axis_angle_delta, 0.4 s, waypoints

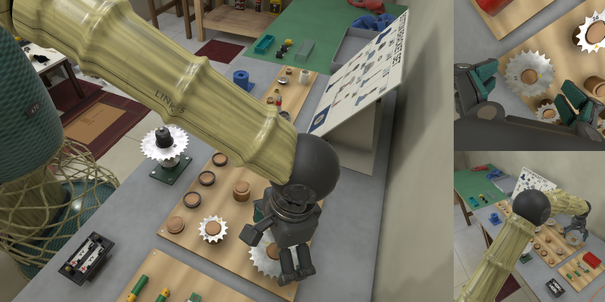R 895 -309 55, -1 1 -100, -40 92 1, 110. Camera 838 -535 546, -10 68 -73, 99 14 -1

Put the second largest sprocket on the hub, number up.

position: 0.0 -0.1 -2.1; rotation: 0.05 -0.02 -1.00 0.2
